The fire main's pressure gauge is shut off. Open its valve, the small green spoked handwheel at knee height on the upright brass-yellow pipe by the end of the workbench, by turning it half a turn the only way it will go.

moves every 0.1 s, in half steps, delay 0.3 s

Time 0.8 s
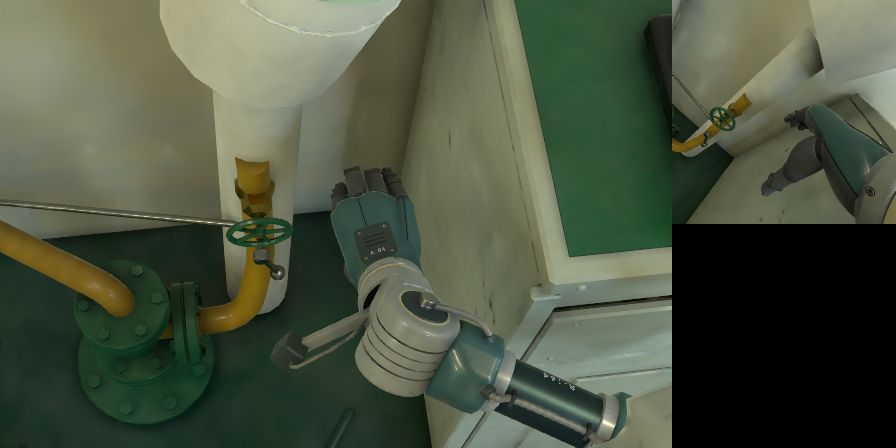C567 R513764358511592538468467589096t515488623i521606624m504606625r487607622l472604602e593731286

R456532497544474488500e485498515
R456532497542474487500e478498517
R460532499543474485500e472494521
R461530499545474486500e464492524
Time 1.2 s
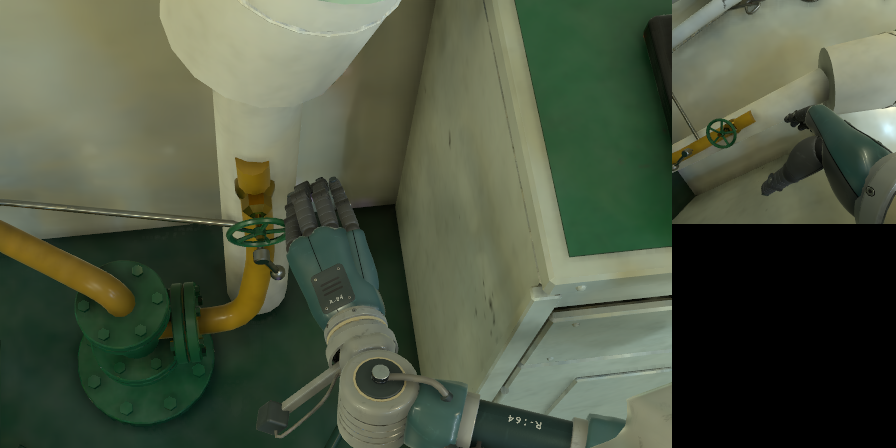C567 R503769358511573567448446567096t515488623i521606624m504606625r487607622l472604602e591730288

R463530500542476487500e457490526
R467528502538478487500
R473522502531482489500
R480516501523486492500
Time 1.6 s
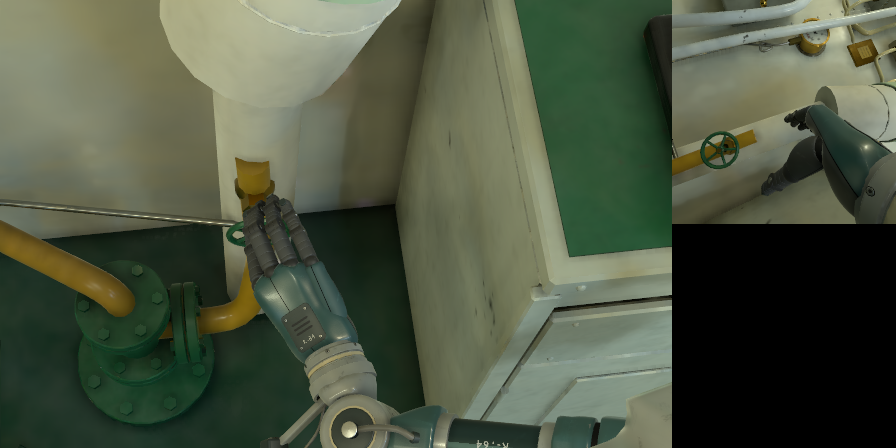C567 R495775359503548588432436537096t515488623i521606624m504606625r487607622l472604602e583729293

R489508500514492497500
R496504498
hold
hold
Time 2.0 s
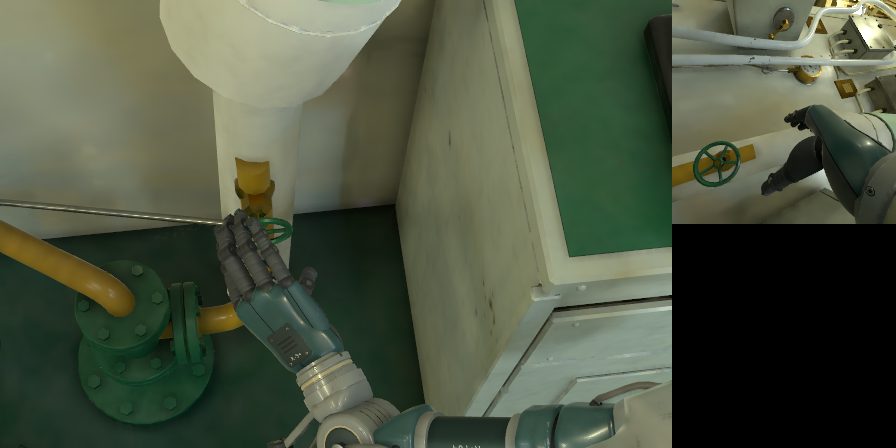C567 R490778360496531595426436518096t515488623i521606624m504606625r487607622l472604602e575727295

hold
hold
R499500497
hold
R499500497
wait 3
R499508497e502510501
R499524497e502524501
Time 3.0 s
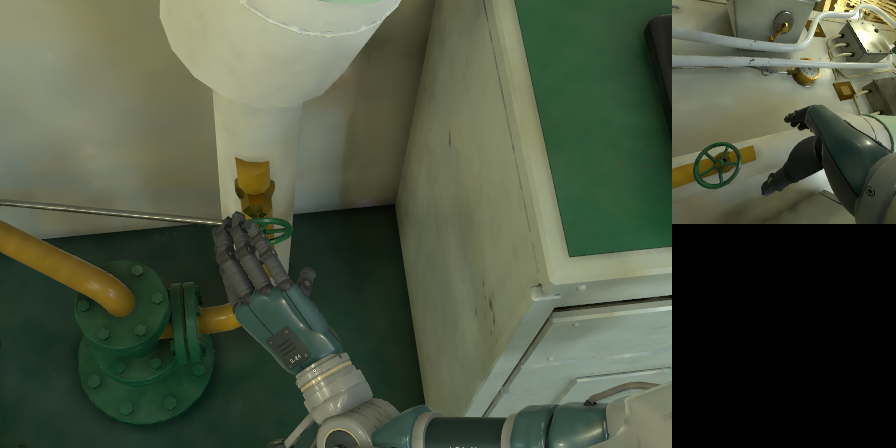C567 R490779359496531595426436518096t515488623i521606624m504606625r487607622l472604602e575727295

R500538500501500498500e500538500
R500548500e494542500
R500554500e488542497
R498548499e492542499
R499542497e500542500
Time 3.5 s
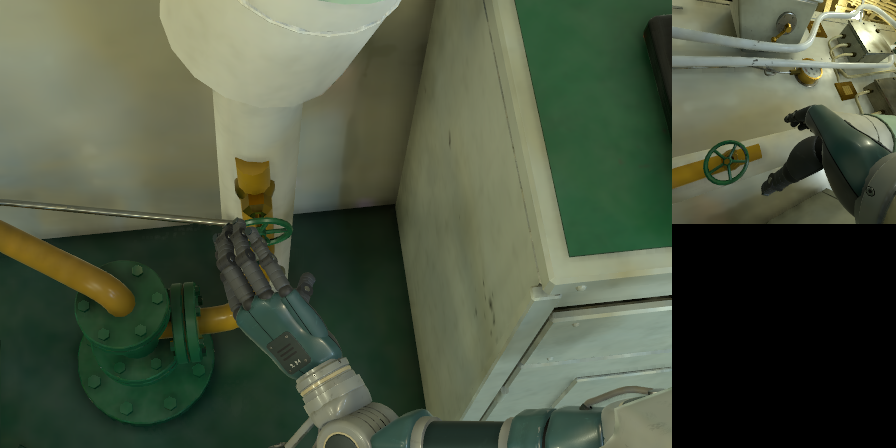C567 R490785359496531595425436518096t515488623i521606624m504606625r487607622l472604602e574734295

R501540498e502542501
R502542501e500542500
R500542500e500542500
R499540497e502542501
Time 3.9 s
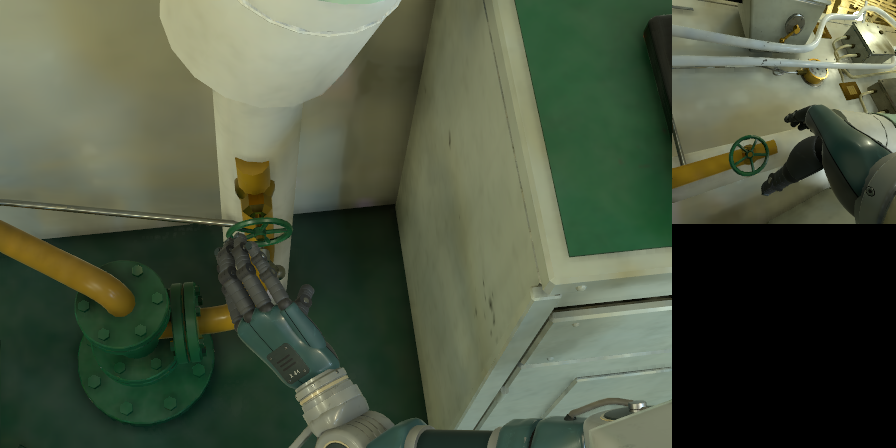C567 R490795359496531595425436517096t515488623i521606624m504606625r487607622l472604602e573743295

R499534497e507542503
R500522500e514538503
R500508500
hold
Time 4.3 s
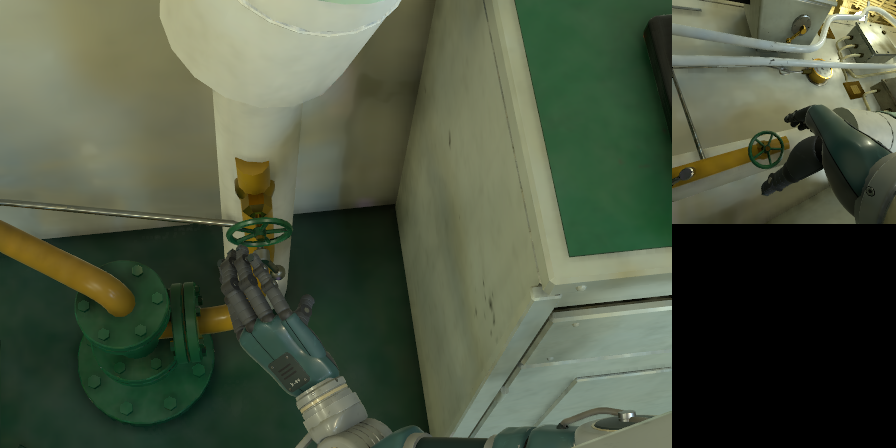C567 R490804359496531595425436518096t515488623i521606624m504606625r487607622l472604602e574752295

hold
hold
hold
R492496518t500504501i500497501m500496500r500496500l500497502
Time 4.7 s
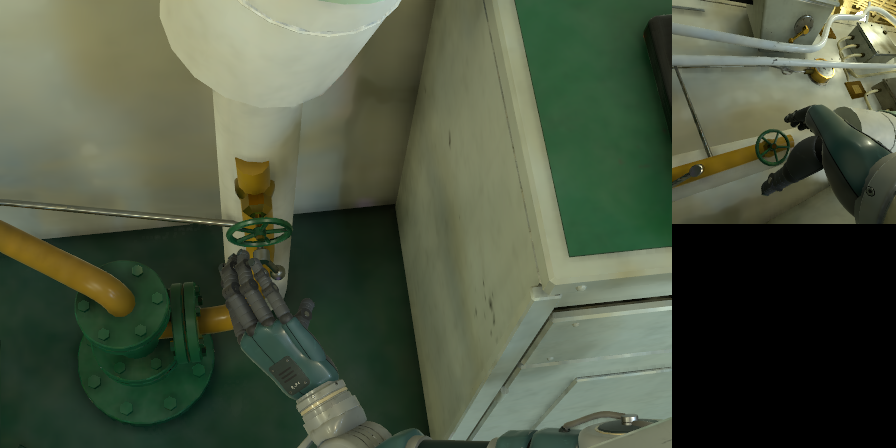C567 R490805360496531595425436518096t515488623i521606624m504606625r487607622l472604602e575755295

R487492542i500495501m500495500r500495500
R486492559m500495500r500495500l500497502
R491498563t500507500i500494500m500495500r500495500l500496502
R494504558t500506500i500495500m500495500r500495500
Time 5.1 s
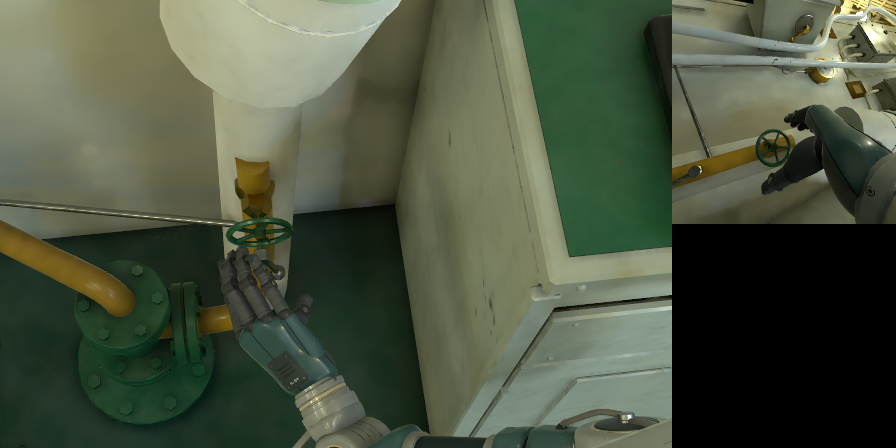C567 R488805364496531595425436517096t515491624i521603625m504603625r488603622l472602604e573753297

R497508544t500506500i500495500m500495500r500495500l500497501
R499506530t500506500i500495500m500495500r500495500
R499504517t500506500i500495500m500495500r500495500
R499502508t500506500i500495500m500495500r500495500l500496502
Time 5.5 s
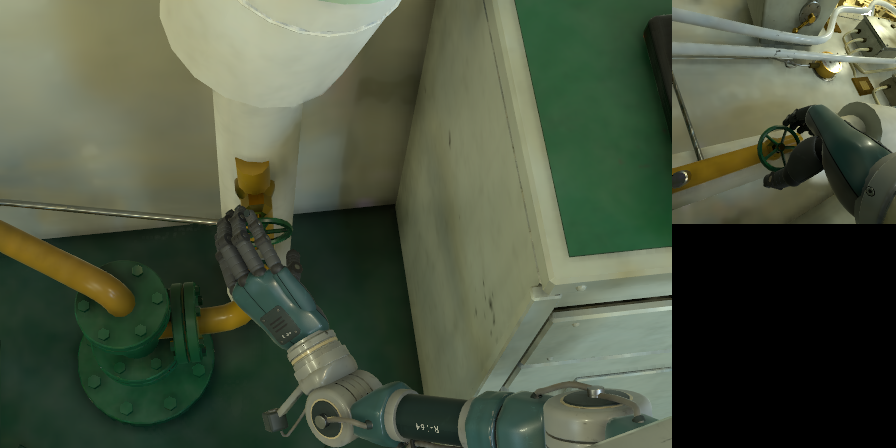C567 R487806376496531595425436517083t515498624i521596625m504597625r488597622l472598606e564750301

Rt500506500i500495500m500495500r500495500l501491504
Rt500506500i500495500m500495500r500495500l501486503
Rt500501500i500495500m500495500r500495500l501490502
Ri500501500m500495500r500495500
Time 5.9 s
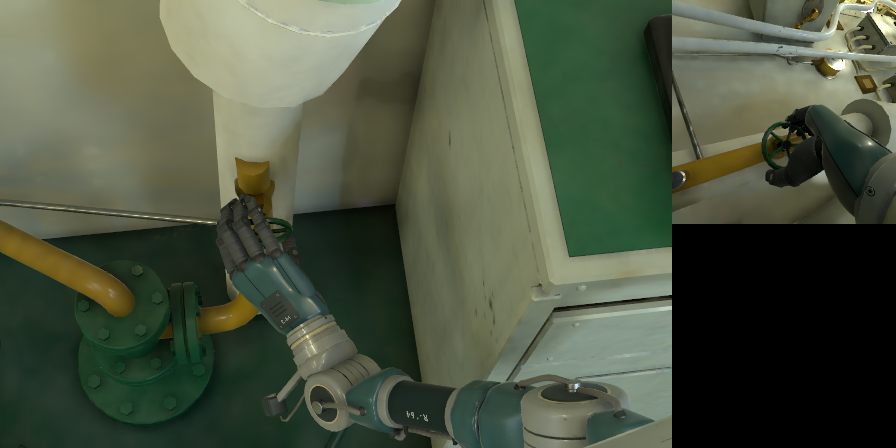C567 R487806378496531595425436517071t515504624i521590625m504591625r488591622l472594607e561748302

Ri500501500m500495500r500495500l500496500
Rm500495500r500495500
Rm500495500r500495500
Rm500495500r500495500l500497500
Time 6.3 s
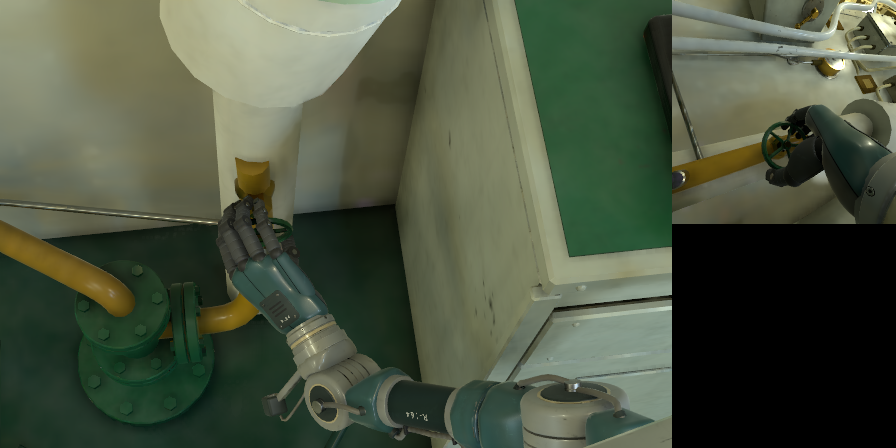C567 R487806378496531595425436518067t515504624i521589625m504585625r488585622l473583609e561748302

Rm500495500r500495500l500497500
Rm500495500r500495500l500497500
Rm500495500r500495500l500497500
Rt500508500i500496500m500499499r500501500l500503500
